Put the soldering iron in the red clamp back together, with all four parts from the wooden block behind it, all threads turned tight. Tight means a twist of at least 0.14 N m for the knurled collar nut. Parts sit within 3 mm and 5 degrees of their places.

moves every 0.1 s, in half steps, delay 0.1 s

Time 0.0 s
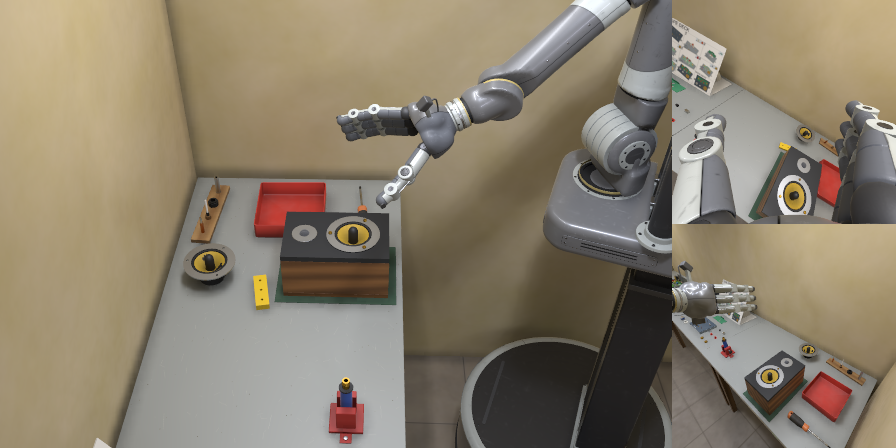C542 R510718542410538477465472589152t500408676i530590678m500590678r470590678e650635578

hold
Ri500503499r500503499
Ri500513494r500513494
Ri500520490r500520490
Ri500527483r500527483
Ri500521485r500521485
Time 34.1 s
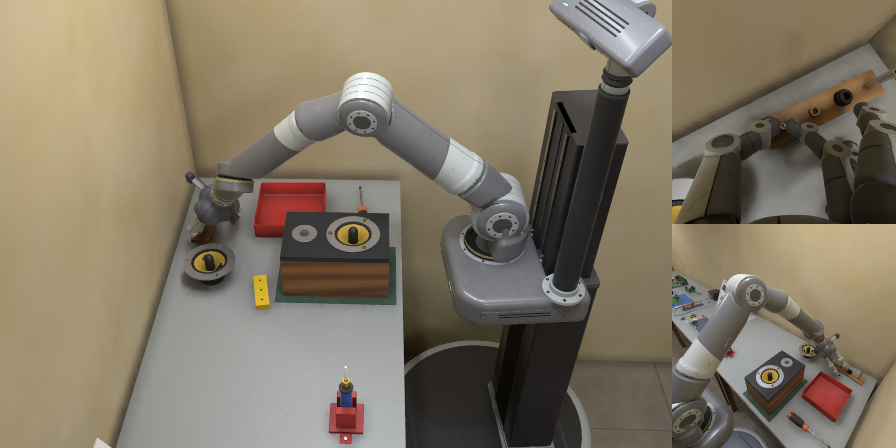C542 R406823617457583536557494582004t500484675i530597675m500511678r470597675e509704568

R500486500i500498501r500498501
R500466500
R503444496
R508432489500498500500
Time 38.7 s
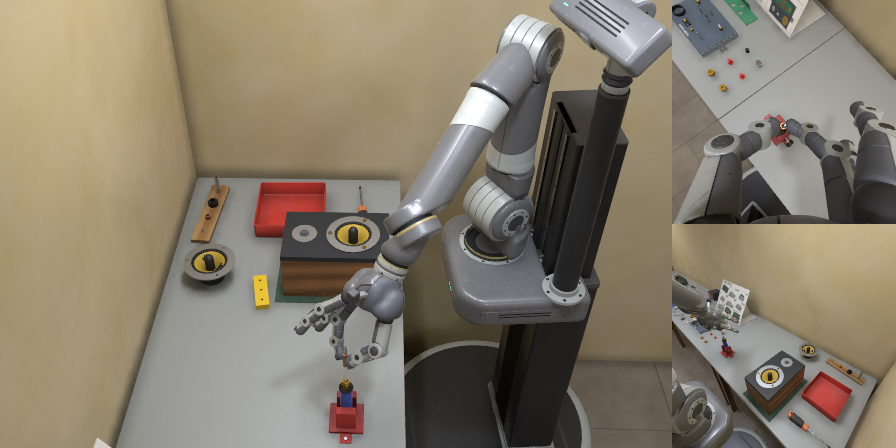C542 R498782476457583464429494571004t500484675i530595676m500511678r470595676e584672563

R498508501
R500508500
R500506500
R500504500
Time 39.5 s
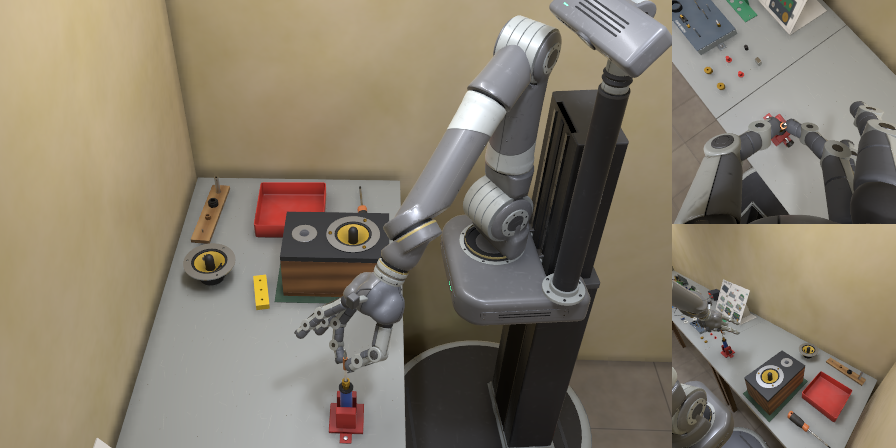C542 R498784476457583464429494571004t500484675i530595676m500511678r470595676e582672563

R500520500
R500522500
R500516500
R500512500
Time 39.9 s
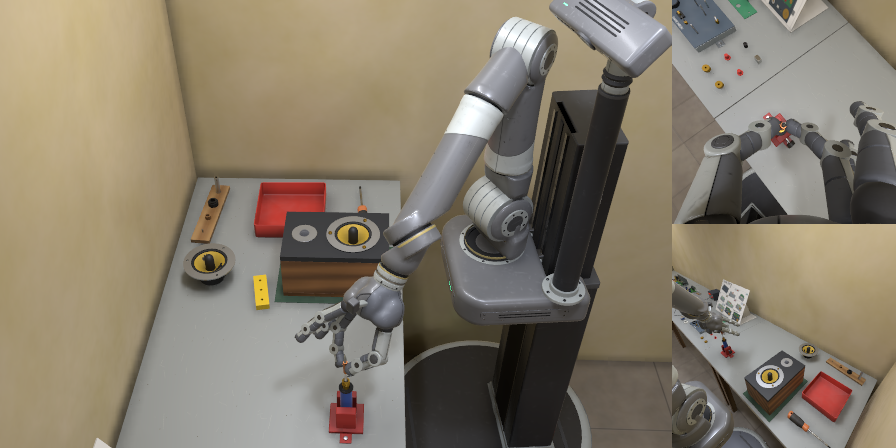C542 R498788476457583464429494571004t500484675i530595676m500511678r470595676e580672561

R500510500
hold
hold
Rt500505498m500492497
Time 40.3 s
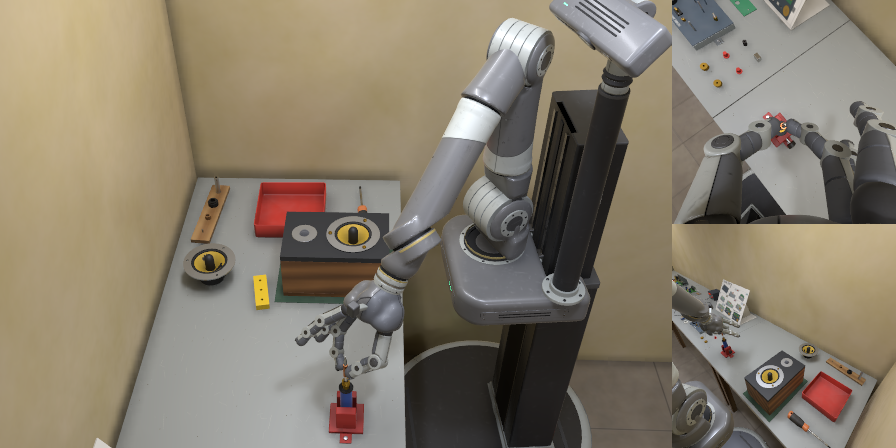C542 R498790476457582464429494571004t500484675i530595676m500511678r470595676e579672560

Rt500502499m500497499
Rt500499500m500501500
Rt500498500m500502500
Rt500497500m500503500
Rt500496500m500504500
Rt500495500i500515492m500506500r500515492
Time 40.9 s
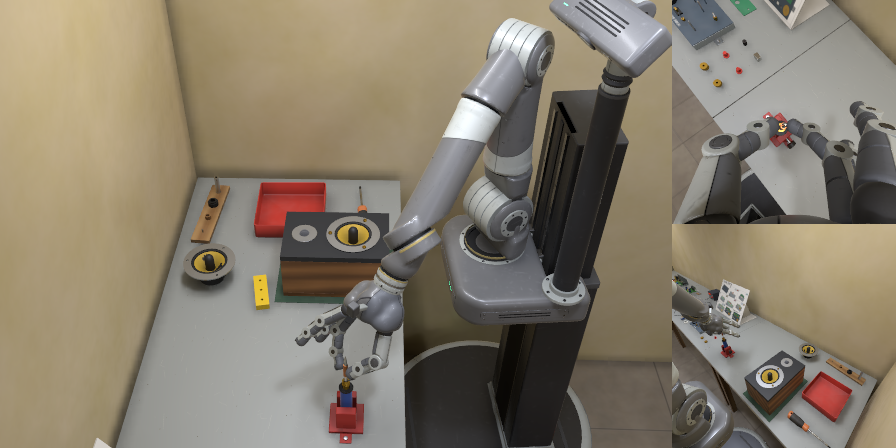C542 R498790476457583464429494571011t500480675i530595676m500515678r470595676e579672560

Rt500498500i500519489r500519489
Ri500518489r500518489
Ri500515489r500515489
Ri500512491m500501500r500512491
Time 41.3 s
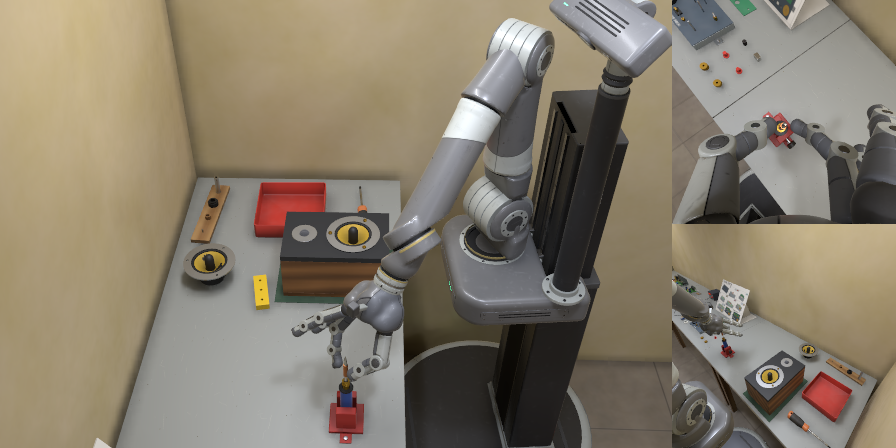C542 R498790476457583464429494571018t500478675i530616664m500519678r470616664e579672560

hold
Ri500504496r500504496
hold
Ri500502498r500502498
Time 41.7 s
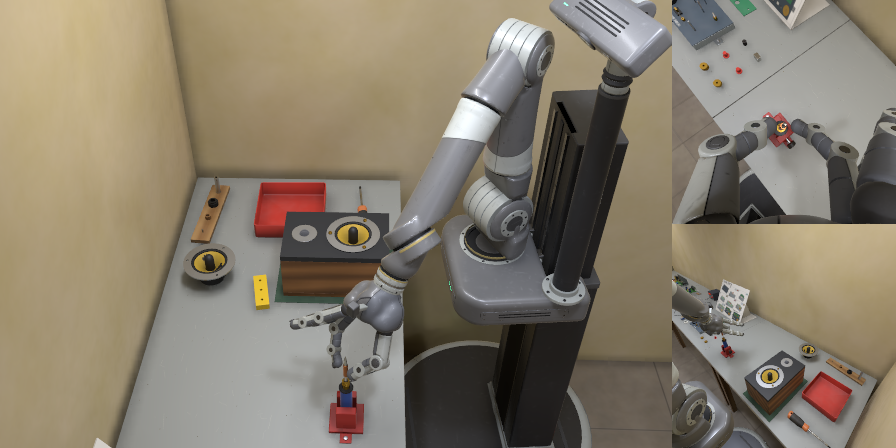C542 R498790476457583464429494571019t500478675i530621660m500520678r470621660e579672560

R500498500t500496501m500504500
R500480500
R499458503m500503500
R501432502t500498500
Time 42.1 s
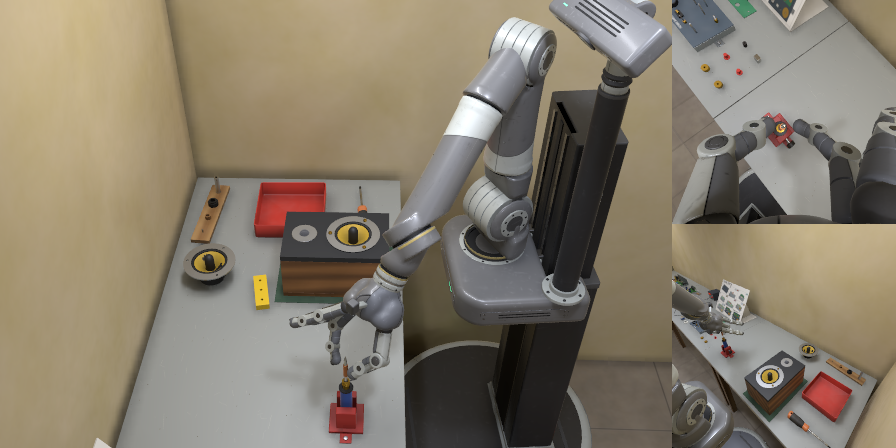C542 R498785476456582464429494571025t500475676i530623659m500523678r470623659e582672562

R496416506502498499500
R487418528507492501500
R473434555511484504500
R462468573515478504500
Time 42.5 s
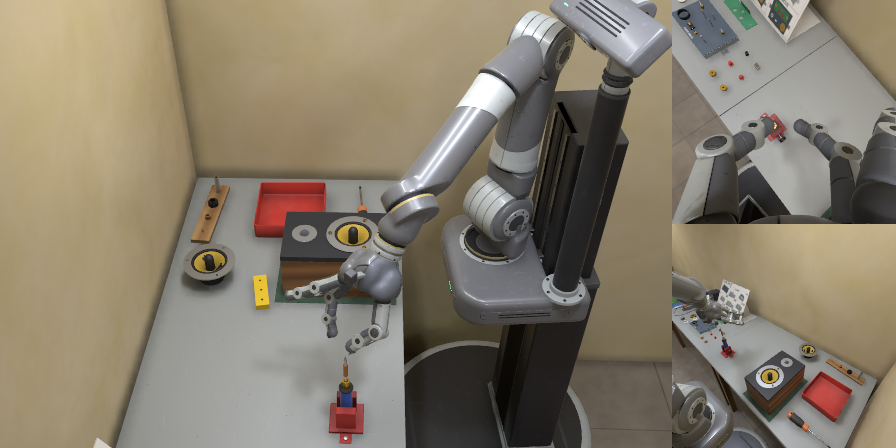C542 R495768483457583465425490566026t500474676i530623658m500524678r470623659e591673569

R457500587518474505500
R454516590519472507500
R455518592519474507500
R455518592519474507500
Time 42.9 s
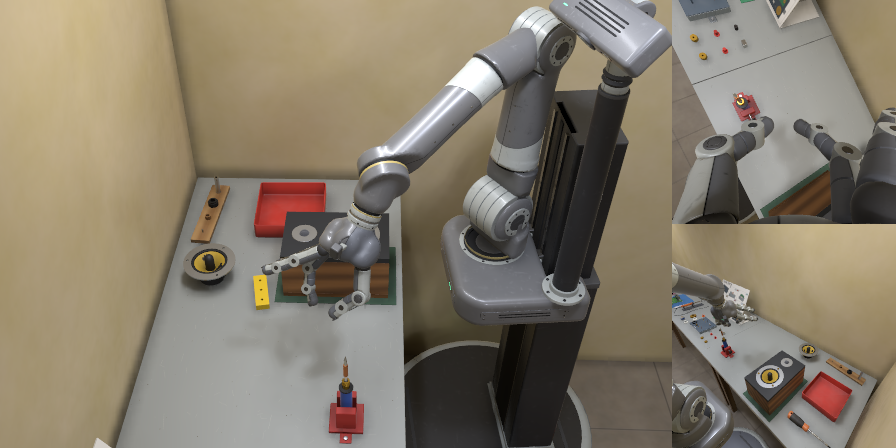C542 R486770502461586468415479547026t500474676i530623658m500524678r470623658e590673573

R454520590520474506500
R454520590520474506500
R454520590520474508500
R455520592519474507500
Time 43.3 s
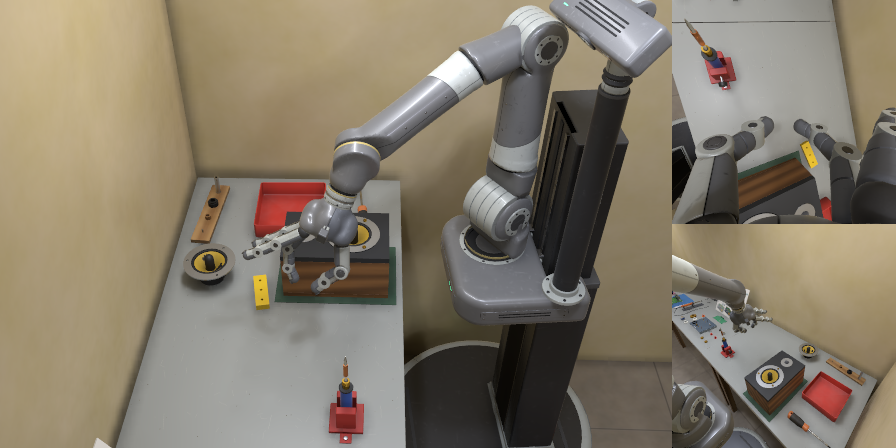C542 R476774523463589472408469525026t500474676i530623658m500524678r470623658e586672572

R457520591520474506500
R454520590520474506500
R454518590519474507500
R455520592519474507500
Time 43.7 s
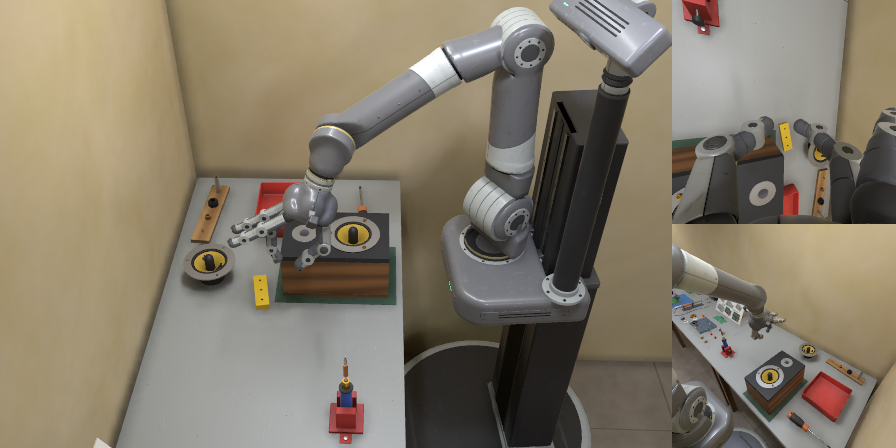C542 R466779543464591477407464502026t500474676i530623658m500524678r470623658e579672569

R456520589520474508500
R456520589520474508500
R457518591519474507500
R455520592520474506500
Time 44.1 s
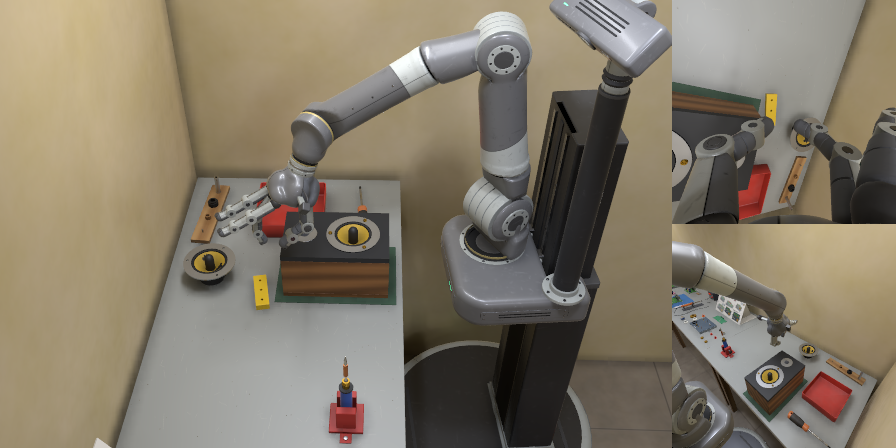C542 R457783563464592483411460477026t500474676i530623658m500524678r470623658e568673565

R454520590520474506500
R456520589519474507500
R457520591519474507500e439516489
R457520591520474508500
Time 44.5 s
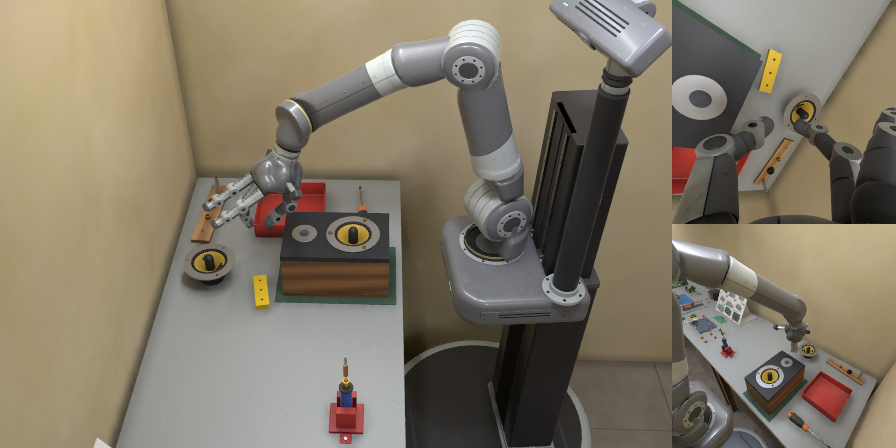C542 R447788584463592488420462455026t500474676i530623658m500524678r470623658e554676563

R456518589520474508500
R457518591519474507500
R457520591519474507500
R456520589519474507500
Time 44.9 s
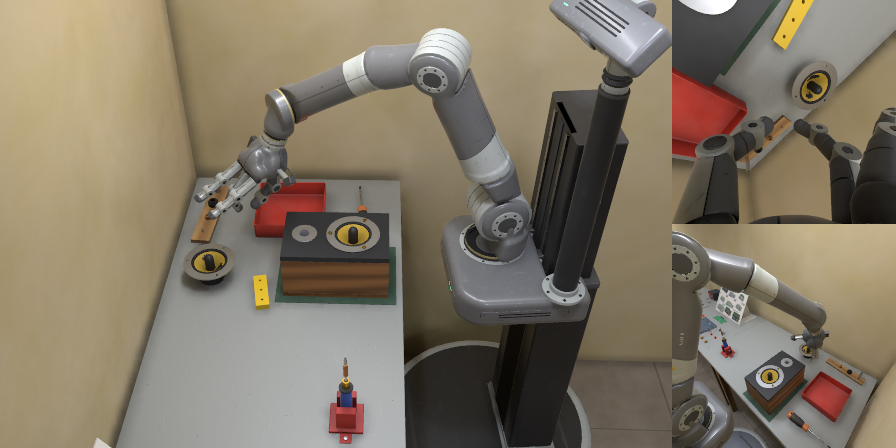C542 R437792604461592493433466434026t500474676i530623658m500524678r470623658e540681566

R456518589520474508500
R457520591520474508500
R459520590519474507500e450534539
R456518589519474507500e454536542
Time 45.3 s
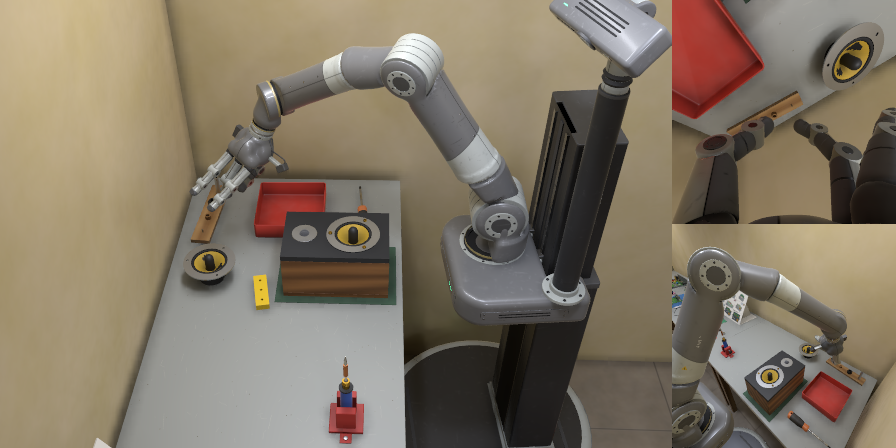C542 R428797624457590498450474418026t500474676i530623658m500524678r470623658e528688575

R456518589520474508500e458536551
R457520591520474508500e462538556
R459520590519474507500e466542558
R459518586517474508500e469544557
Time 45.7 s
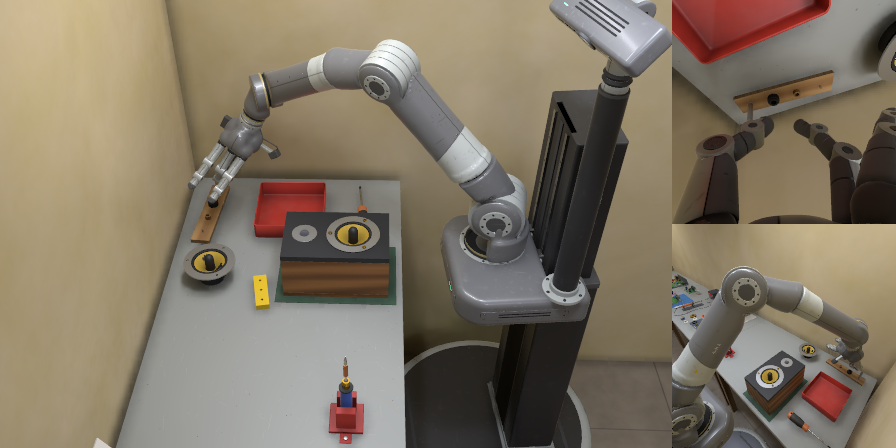C542 R418801644454589501469485406026t500474676i530623658m500524678r470623658e519698587

R462516578517476508500
R471512560512484507500
R479508541509490505500
R491502518
